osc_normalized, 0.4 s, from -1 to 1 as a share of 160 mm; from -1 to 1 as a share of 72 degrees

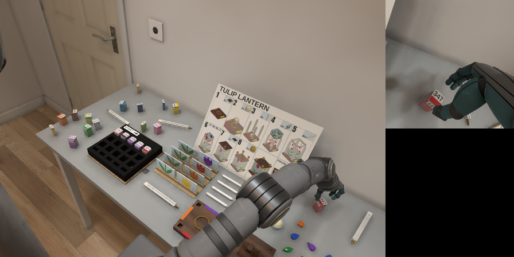R 667 -185 877, 0 0 -100, 80 -60 0, 44, tips 13 11 104, 18 68 105, 3 67 105. Base. Camera -58 -138 1627, 61 44 -65, 62 -79 5

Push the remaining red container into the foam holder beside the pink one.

[0.002, 0.000, -0.108, -0.001, 0.002, 0.002, 0.23, 0.001, 0.027, 0.000, 0.000, -0.036, 0.000, 0.000, -0.037, 0.000, 0.000, 0.000, 0.000]
